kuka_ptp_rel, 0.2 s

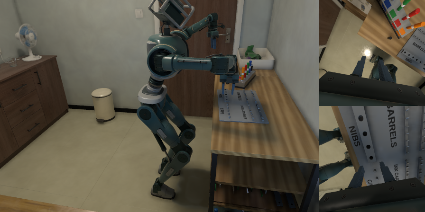R joints 94 19 -102 101 -88 79 -11, 413 -24 876, 0 0 -100, 100 4 0, 46. L joints 84 89 -51 126 -74 114 60, 302 381 1068, 8 3 -100, 34 -94 0, 36. Torso joints 351. Base. Camera 339 -1427 1486, -23 86 -45, 97 23 -5

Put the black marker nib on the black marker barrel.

R: PTP_REL {A1 -1.86, A2 -0.67, A3 -1.07, A4 -0.85, A5 -1.81, A6 -1.58, A7 -0.06}
